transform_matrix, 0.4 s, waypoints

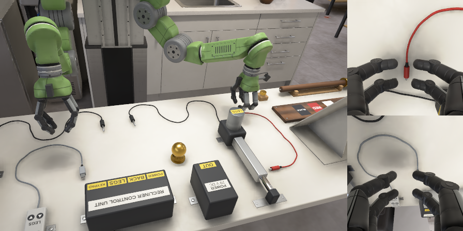R 455 -165 124, 32 3 -95, -5 100 1, 26, tips 18 -21 147, 18 21 146, -18 21 146, -18 -21 146. L 300 480 40, 0 0 -100, 100 10 0, 22, tips 18 19 131, 18 -19 130, -18 -19 130, -18 18 130. Base. Camera 1061 25 630, -76 18 -62, 18 98 7
right matrix: -0.947 -0.054 0.316 0.455 -0.048 0.998 0.026 -0.165 -0.317 0.010 -0.949 0.124; gripper: 0.026; thumb: 0.018 -0.021 0.147; index: 0.018 0.021 0.146; middle: -0.018 0.021 0.146; ring: -0.018 -0.021 0.146
left matrix: -0.098 0.995 0.002 0.300 0.995 0.098 0.001 0.480 0.001 0.003 -1.000 0.040; gripper: 0.022; thumb: 0.018 0.019 0.131; index: 0.018 -0.019 0.130; middle: -0.018 -0.019 0.130; ring: -0.018 0.018 0.130
base: 0.000 0.000 0.000

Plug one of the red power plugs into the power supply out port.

right matrix: -0.947 -0.054 0.316 0.455 -0.048 0.998 0.026 -0.165 -0.317 0.009 -0.949 0.124; thumb: 0.018 -0.021 0.146
left matrix: -0.098 0.995 0.002 0.304 0.995 0.098 0.001 0.474 0.001 0.002 -1.000 -0.008; thumb: 0.018 0.020 0.130; index: 0.018 -0.018 0.130; middle: -0.018 -0.018 0.130; ring: -0.018 0.019 0.131
